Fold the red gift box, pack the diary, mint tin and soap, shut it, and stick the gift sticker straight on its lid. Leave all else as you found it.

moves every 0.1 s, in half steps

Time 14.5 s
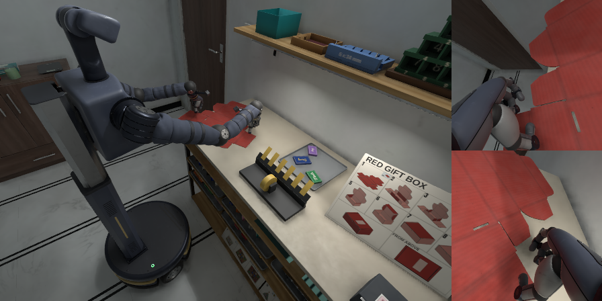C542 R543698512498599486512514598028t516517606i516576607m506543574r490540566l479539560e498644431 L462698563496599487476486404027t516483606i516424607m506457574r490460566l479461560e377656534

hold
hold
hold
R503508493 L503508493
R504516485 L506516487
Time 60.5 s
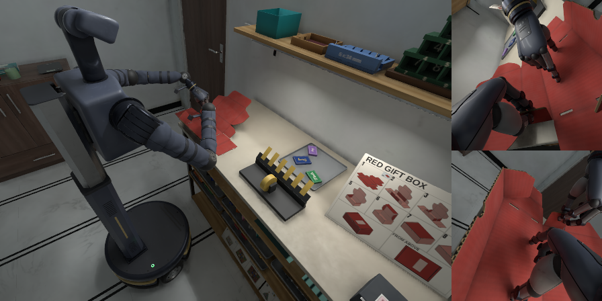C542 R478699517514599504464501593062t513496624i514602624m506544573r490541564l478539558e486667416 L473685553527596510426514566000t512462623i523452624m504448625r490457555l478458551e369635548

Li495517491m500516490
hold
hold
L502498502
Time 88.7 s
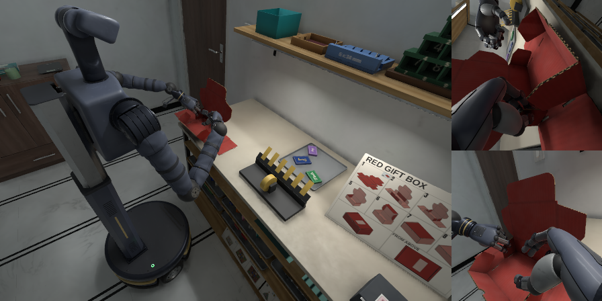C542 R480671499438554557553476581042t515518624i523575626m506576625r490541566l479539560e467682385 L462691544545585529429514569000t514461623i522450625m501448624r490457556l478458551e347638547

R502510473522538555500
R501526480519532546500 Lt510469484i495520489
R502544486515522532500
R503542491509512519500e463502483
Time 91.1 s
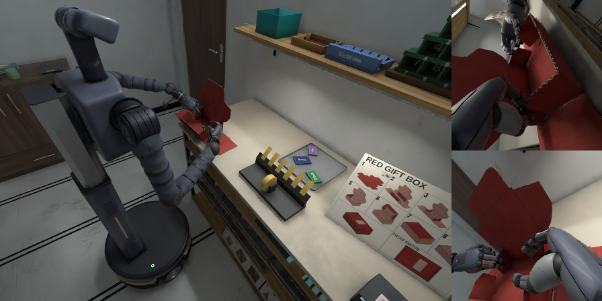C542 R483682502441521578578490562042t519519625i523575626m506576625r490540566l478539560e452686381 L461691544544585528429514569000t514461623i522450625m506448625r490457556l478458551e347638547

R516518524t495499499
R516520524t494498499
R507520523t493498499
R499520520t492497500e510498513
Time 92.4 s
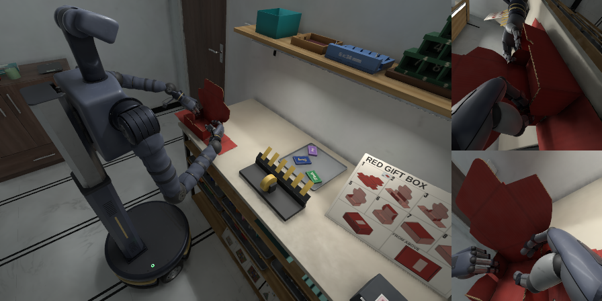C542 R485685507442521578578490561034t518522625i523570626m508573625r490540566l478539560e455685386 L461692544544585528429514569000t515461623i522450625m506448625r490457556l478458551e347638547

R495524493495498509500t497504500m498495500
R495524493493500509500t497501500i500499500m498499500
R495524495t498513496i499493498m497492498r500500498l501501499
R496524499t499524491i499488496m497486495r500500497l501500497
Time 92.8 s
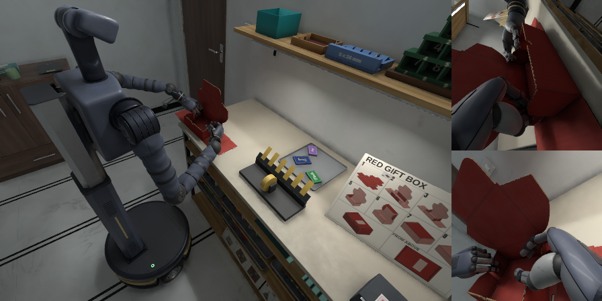C542 R484685506441521578579493561027t519528625i523566625m509572626r490540566l478539560e455685385 L461692544544585528429514569000t515461623i522450625m506448624r490457556l478458551e347638547

Ri499489497l501500497
Rt498511497i500495499m497490498r500500497l501500497
Rt498498502i500501501m497495500r500500497l501500497
Rt498492504i500503501m497497501
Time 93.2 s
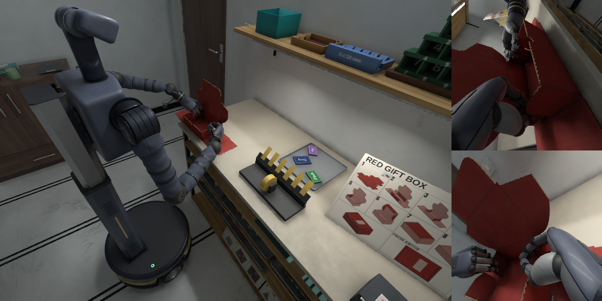C542 R484685506441521578579493561000t517546619i523557623m509565623r490540562l479539556e455685385 L461692544544585528429514569000t515461623i522450625m506448624r490457556l478458551e347638547

Rt498489504i500505501m497498501r500500497l500500498
R492522499t498488503i501505501l500501498
R486524500t498490503i501504501m498498500r500501498l500501499
R484524500t497490502m498498500r499502500l500501500
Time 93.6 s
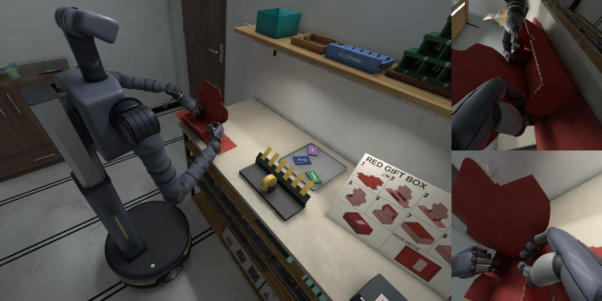C542 R484685507441521578579493561011t519539622i524563625m508567625r491540559l479540553e455685385 L461692544544585528429514569000t515461623i522450625m506448624r490457556l478458551e347638547

R482524501i500502501m498498500r499501501l500500501
R480524503t495491502m498498500r500500502l500500502
R478524503r500499503l500500503
Ri500501500
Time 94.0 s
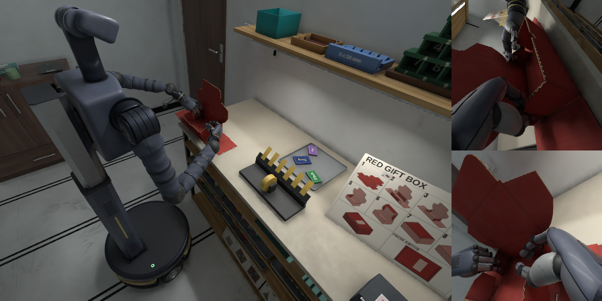C542 R482685507441521578579494561015t522537623i524565626m509568625r490541561l479540555e454686385 L461692544544585528429514569000t515461623i522450625m506448624r490457556l478458551e347638547

Rr500500502l500499502
Rt493492501r500500502
Rl501499501
Rl501500501 L503508504t507477491i496518490m499508497
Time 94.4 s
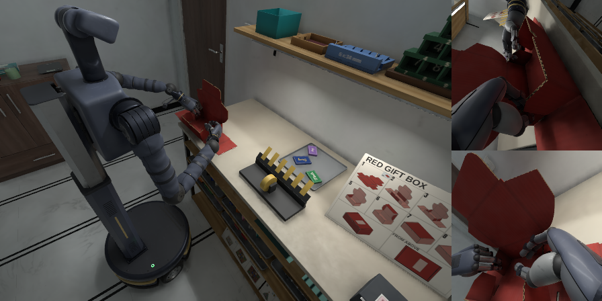C542 R482685507441521578579494561016t523536623i524566626m509568625r490540564l479539557e454686385 L461692544544585528429514569000t515461623i522450625m506448624r490457556l478458551e347638547

R491526497499498504500r500500501 L503506504t503492497i499507497m500503499
R494526499500498502500m498498500 L503502504t500501500i500499500m500499500
R494528499502498500500r500500501l500500501 L503500504t500502500i500498500m500498500
R493528497504498497500 L503494504t500503500i499497500m500497500
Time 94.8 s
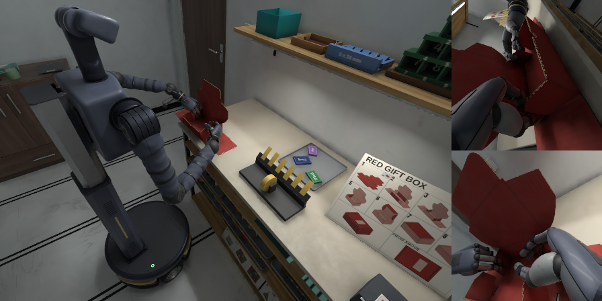C542 R482685508441521578578491561016t525536623i524566626m508568626r490540564l479539558e454686385 L461692544543586528429514569002t515464623i523448625m506446625r490457556l478458551e347638547

R493528495504498497500 L501464504498500500500t500504500i500497500m500496500
R493528495502500500500 L495438507494500501500t500512501i501484500m500487500r500502504l500501504e490468512
R493528495502500500500 L476436526480496503500t500514501i501483500m500484500r500501503l500501503
R493528495502498500500 L454454547462490504500t500510501i500484500m500487500r500502507l501502506
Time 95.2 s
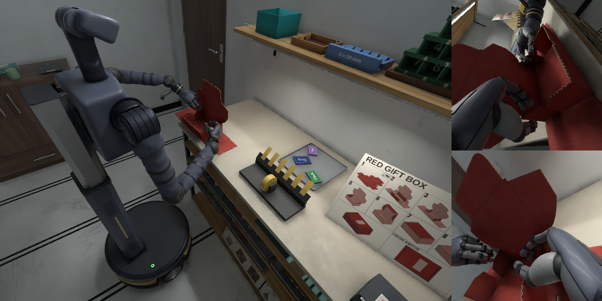C542 R482686508442521579578486561014t527538622i524566626m508567625r490540565l479539559e453686386 L457681548542588520427519565029t515476624i524432625m507432625r490458559l478459554e345633548

L441476563452488503500t500505500i500493500r500501504l500501502
L435496568450490501500r500500504l500500502
L434520574453490497500r500500502l500500502
R495526493 L437542578458490492500r500500502
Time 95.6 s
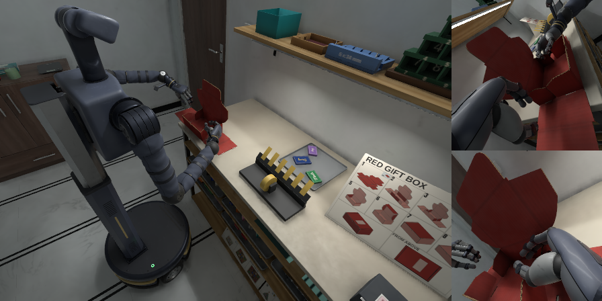C542 R481686508442521579578486561014t526538622i524566626m508567626r490540565l479539559e453686386 L443681562542590492423540549035t515478624i523428625m507428625r490459564l478460557e337635546

L441560578464490491500r500500502
L449566568470490490500r500500502l501500502e519536489
L470568543481490495500r500501501e521530489
L491562520491490497500r500501501e519528489
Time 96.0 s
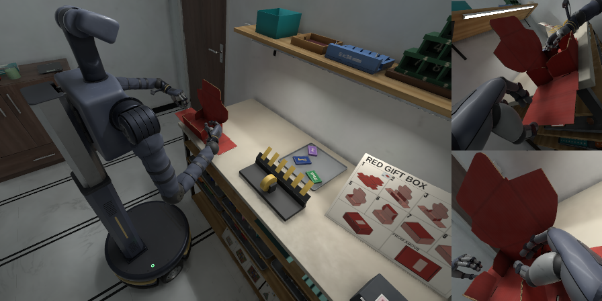C542 R481686508442521579578485561014t526538622i524566626m508567626r490540565l479539559e453686386 L434693573549585479423553535035t515478624i524428625m507428625r490459566l479460559e340643543

L501538504498494500500
L502514500l500501500
hold
hold
hold
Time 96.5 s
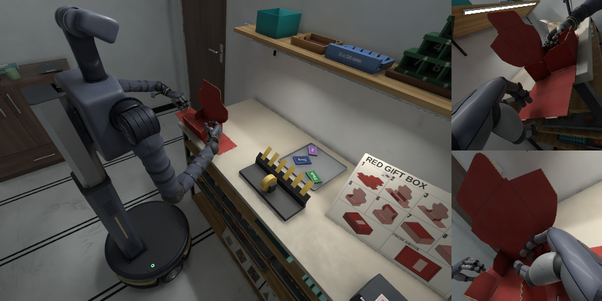C542 R481686508442521579578485561014t526538622i524566626m508567626r490540565l479539559e453686386 L434698573549585480422553533035t515478624i524428625m507428625r490460566l479461559e341645542

hold
L504500497
hold
L502500498
hold
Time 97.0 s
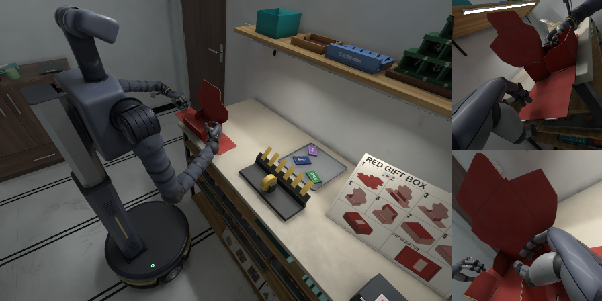C542 R481686508442521579578485561014t526538622i524566626m508567626r490540565l479539559e453686386 L434698573549585480422553533035t515478624i524428625m507428625r490460566l479461559e340645542

hold
L505508495
L508514489500498500500
L513514482
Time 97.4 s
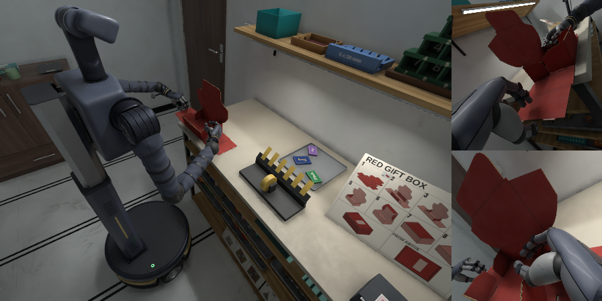C542 R481686508442521579578485561014t526538622i524566626m508567626r490540565l479539559e453686386 L435699571549585480422553533035t515478624i524428625m507428625r490460566l479461559e340645542

L517504479
L519474477500504500500
L519448477500508502500
L521434475500512502500
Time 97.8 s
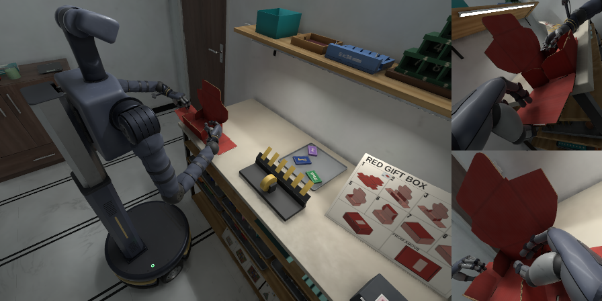C542 R481686508442521579578485561014t526538622i524566626m508567626r490540565l479539559e453686386 L438694567549585479422553534036t514479624i524428625m507428625r490460566l479461559e339644542

L526436470501514504500t501499500
L531440463503514506500e507466519
L535444461505514509500e513468518
L536448456506516511500e521472517
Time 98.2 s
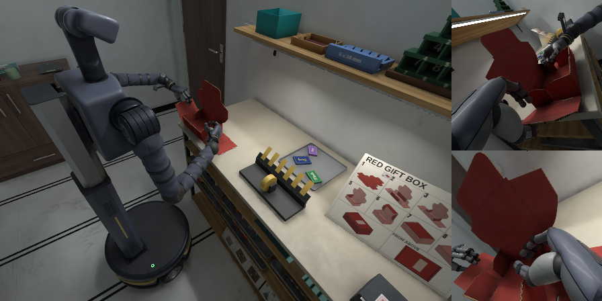C542 R481686508442521579578485561014t526538622i524566626m508567626r490540565l479539559e453686386 L443681560543587476424549543037t515480624i524428625m507428625r490460566l479461559e340638546

L539454452506516511500e529476516
L543460449506516511500t502497500
L544468445508516511500
L546476443508516513500
